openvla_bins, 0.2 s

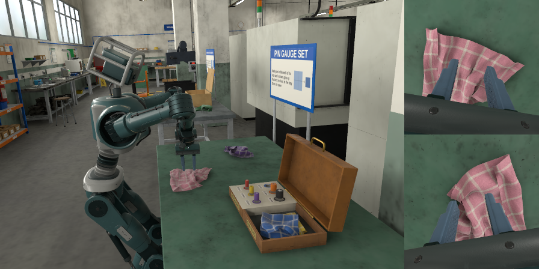R -61 157 1484, 5 96 26, -100 6 -1, 38. L -81 88 1687, 5 96 27, 99 -8 10, 38. Base. Camera 634, -5 -96 -26

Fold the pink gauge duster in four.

125 126 124 127 107 122 88 128 136 121 128 122 127 88 128 128 128
